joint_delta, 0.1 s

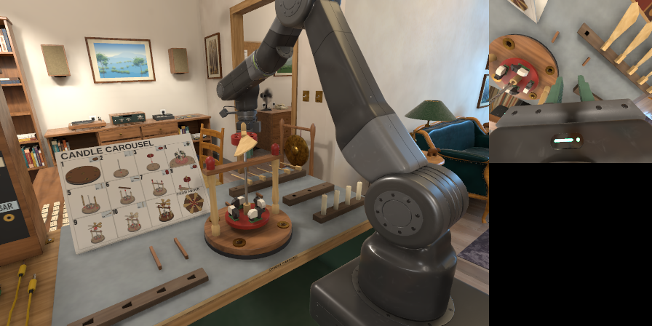R joints -4 42 69 0 70 -39, 630 -32 1068, -2 -1 -100, 67 -74 -1, 28. Torso joints 531. Base. Camera -129 443 1319, 82 -49 -31, -53 -85 -4

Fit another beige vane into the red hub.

R514565443495504668503 B500500500
